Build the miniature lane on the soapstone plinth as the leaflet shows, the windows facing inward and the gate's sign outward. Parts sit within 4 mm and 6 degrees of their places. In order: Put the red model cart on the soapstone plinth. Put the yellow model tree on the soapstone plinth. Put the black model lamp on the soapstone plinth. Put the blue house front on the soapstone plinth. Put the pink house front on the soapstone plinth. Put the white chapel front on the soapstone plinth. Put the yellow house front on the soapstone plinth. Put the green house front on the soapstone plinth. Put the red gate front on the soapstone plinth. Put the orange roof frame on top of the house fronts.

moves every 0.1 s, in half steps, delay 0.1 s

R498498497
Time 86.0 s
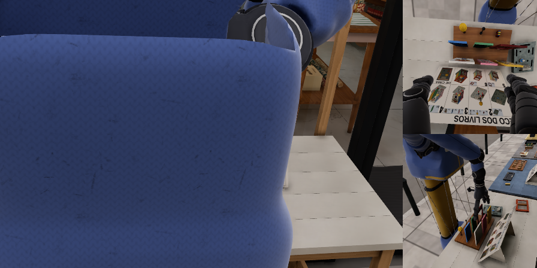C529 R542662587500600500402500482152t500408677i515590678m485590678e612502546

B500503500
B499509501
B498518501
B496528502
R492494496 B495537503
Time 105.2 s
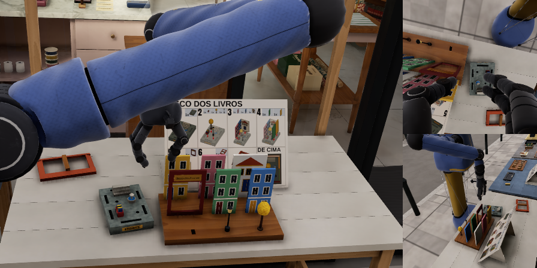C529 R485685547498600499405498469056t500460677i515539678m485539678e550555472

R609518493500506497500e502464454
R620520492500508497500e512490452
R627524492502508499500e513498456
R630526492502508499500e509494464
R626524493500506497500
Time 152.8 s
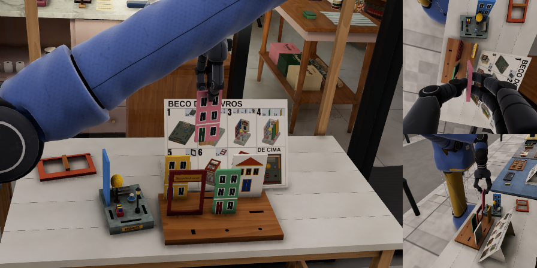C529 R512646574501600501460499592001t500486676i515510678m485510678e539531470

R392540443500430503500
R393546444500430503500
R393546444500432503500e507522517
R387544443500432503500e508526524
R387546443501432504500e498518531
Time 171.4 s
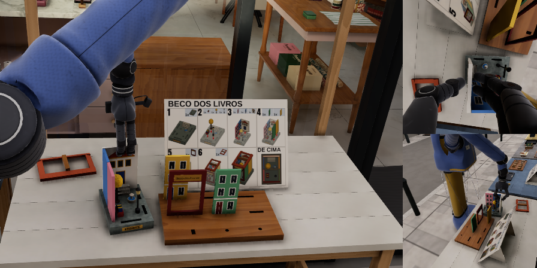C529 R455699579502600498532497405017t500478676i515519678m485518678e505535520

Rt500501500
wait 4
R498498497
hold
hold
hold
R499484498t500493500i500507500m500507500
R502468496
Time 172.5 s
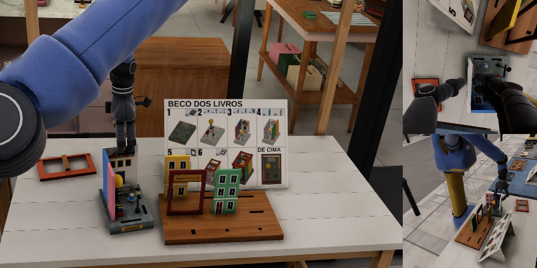C529 R455699579502600498532497405018t500479676i515520678m485520678e505536520

R513452493
R531444492500504500500
R566456489503508500500
R595476485503510500500
R615488481501512502500
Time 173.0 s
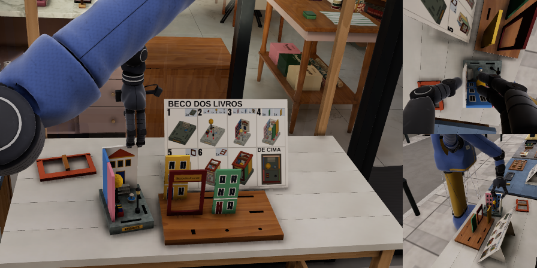C529 R465688578501600499529499404031t500472676i515526678m485526678e511531511

R613488482500514500500
R601490483502512499500
R584496486502510499500
R565506487502508499500e538528470
R547516490
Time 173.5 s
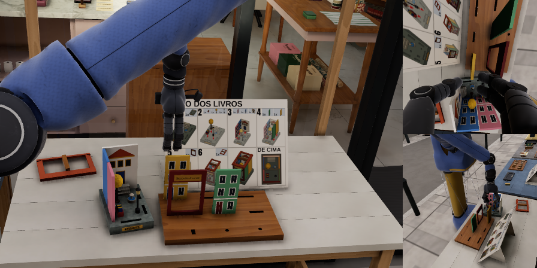C529 R491687574499600500519500402032t500472676i515526678m485526678e528535494

R525520494500502497500
R508520497
hold
R496500498
hold
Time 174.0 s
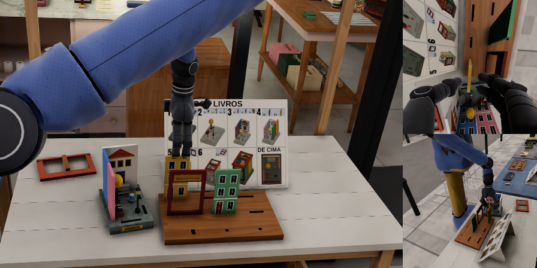C529 R496692574500600500517500402032t500472676i515526678m485526678e532539492

hold
hold
hold
R499508498t500504500i500495500m500495500
R499520498
R498530497501500502500t500504500i500495500
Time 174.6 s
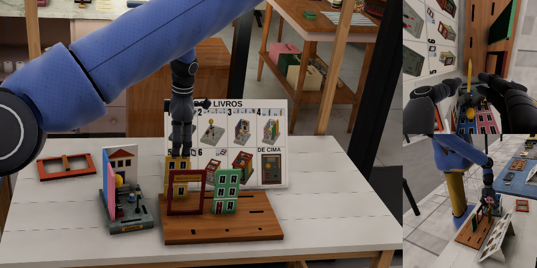C529 R496693574501600500517500402030t500473676i515526678m485526678e532539493

R498532497t500504500i500495500m500495500
R499524496t500504500i500495500m500495500
R499516498t500504500i500495500m500495500
Rt500504500i500494500m500495500
Rt500504500i500495500m500495500
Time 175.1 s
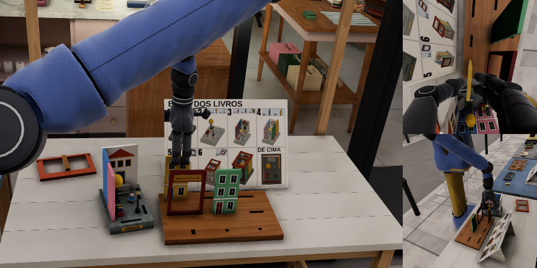C529 R496700574500600501517501402016t500479676i515518678m485518678e532543496

R498496497t500504500i500494500m500495500
Rt500504500i500494500m500495500
Rt500504500i500494500m500495500
Rt500499500i500499499m500495500
Rt500505497i500495497m500496498
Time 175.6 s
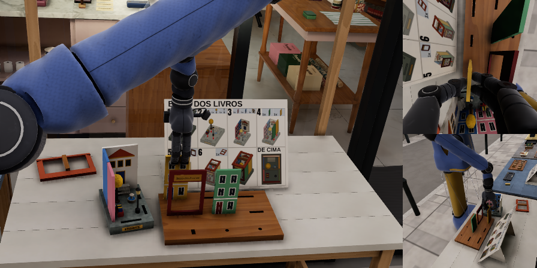C529 R496701574500600501517501402005t500484677i515511679m485512678e533543496

Rt500516493i500487494m500489495
Rt500527487i500480491m500483491
Rt500528486i500479490m500481490
Ri500478490m500480490
hold
hold
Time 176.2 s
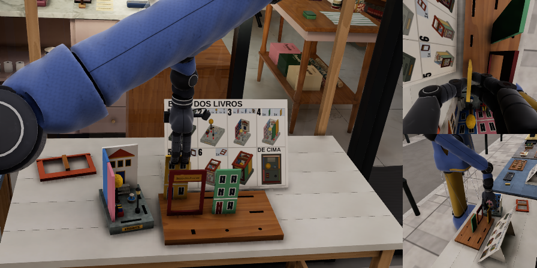C529 R496701574500600501517501402002t500486676i515510678m485510678e532544496

R498484497
R498472497
R498468497
R499472498
R499482498
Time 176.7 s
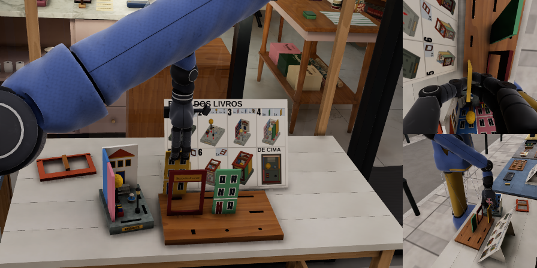C529 R496696574500600501517501402002t500486676i515510678m485510678e533541494

R499492498
hold
hold
hold
R496482495500504500500
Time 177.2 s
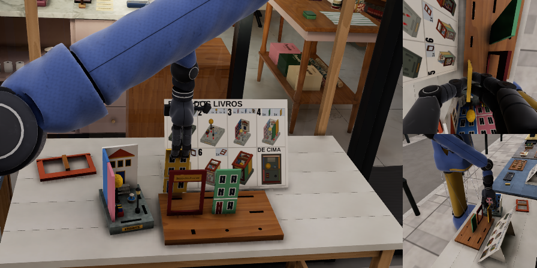C529 R496695574500600501517501402002t500486676i515510678m485510678e533541493

R493470497500510500500
R480468497499528498500
R468474496499548498500
R452482498497566500500
R442488498498578501500e499528523
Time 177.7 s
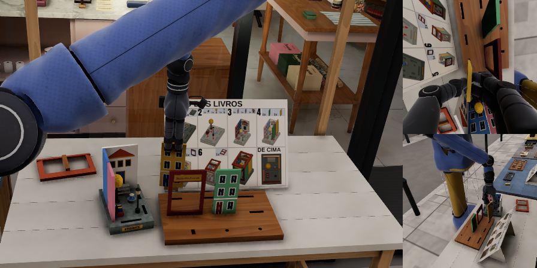C529 R492690573500600500491500400002t500486676i515510678m485510678e532539492

R435492495497584500500e507534520
R433492496498586501500e502534523
R438494496498582501500
R440496496498576501500
R448502496500566503500
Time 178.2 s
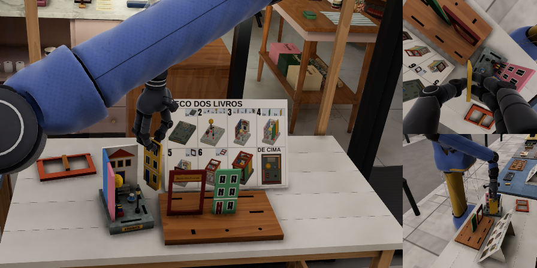C529 R475689573500600499426499433002t500486676i515510678m485510678e532545498

R459508498500554503500
R473516497500538503500
R480522497498524501500
R489520498500512500500
R494510499
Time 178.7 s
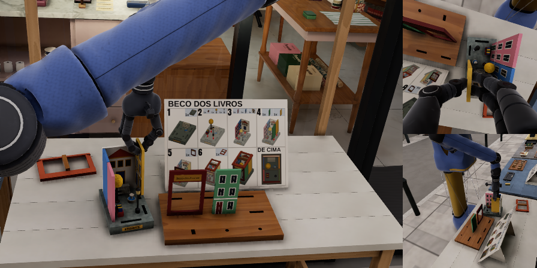C529 R467693573498600498406498465002t500486676i515510678m485510678e529548503

R498502497
hold
hold
hold
hold
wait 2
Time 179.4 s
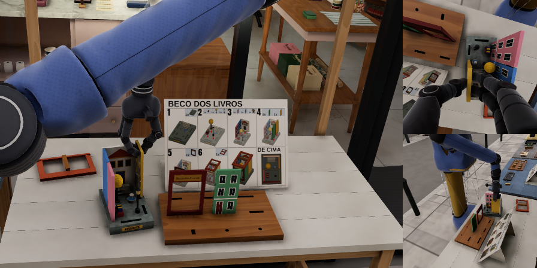C529 R467694573498600499406498466002t500486676i515510678m485510678e529549504

hold
R498498497
R498500497
R498502497
R498504497
R500504497
R500504497
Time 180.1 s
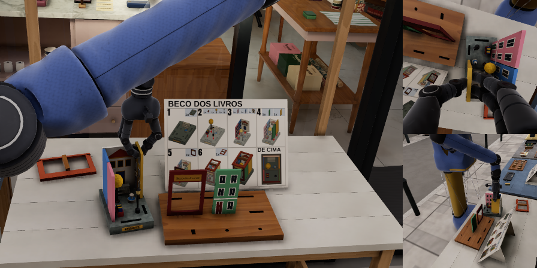C529 R467696573498600499406498466002t500486676i515510678m485510678e529549504

R498506497
R498508497
R499508498
R499506498
hold
